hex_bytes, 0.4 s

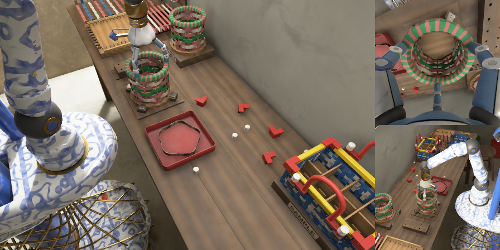R -159 584 779, 1 100 1, 34 -1 94, 131, tips 0 -73 146, 64 37 146, -63 36 146. Base. Camera 757, -1 77 63, 100 1 0

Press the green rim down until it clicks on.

7FA8028618008008001628008008007EF7FB80A800800800800800800
